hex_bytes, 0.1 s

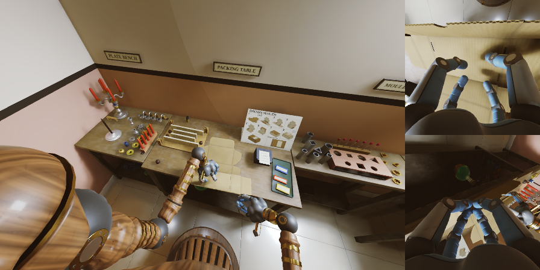R 234 910 244, -50 71 50, -33 -69 65, 10, tips 0 -15 179, 15 0 179, 0 15 179, -15 0 179. L 66 933 429, 32 95 -4, -80 25 -54, 64, tips 0 54 183, 29 0 179, 0 -29 179, -61 -3 184. Base. Camera 1753, 0 75 66, 100 0 0

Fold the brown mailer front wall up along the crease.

70E8037BB806850841F29800800800800800800800800800800800800829804805800800800E1A80070E7AF7468007A88008B87A894F80A795800800800
